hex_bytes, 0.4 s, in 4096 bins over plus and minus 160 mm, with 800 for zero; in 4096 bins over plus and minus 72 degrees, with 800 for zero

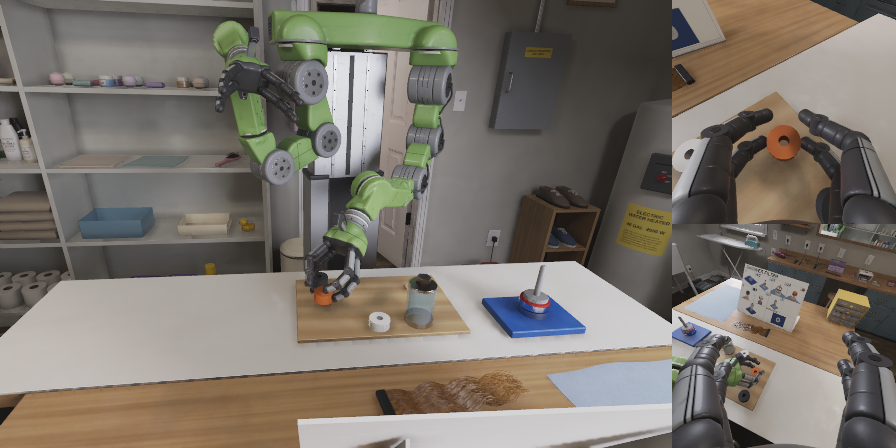R -143 57 739, 37 45 -81, -87 -15 -48, 126, tips 18 -74 147, 18 74 147, -18 74 147, -18 -74 147. L -16 406 651, -42 63 -66, -84 0 54, 27, tips 18 23 147, 18 -20 146, -18 -27 147, -18 27 147. Base. Camera 468, 1 38 93, 100 -3 0

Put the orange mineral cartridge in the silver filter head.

8027FC7FE80080080000080080080080080080080080080080080080097949D56487B80279BBA98008008008008008008008008008007F2800800800800
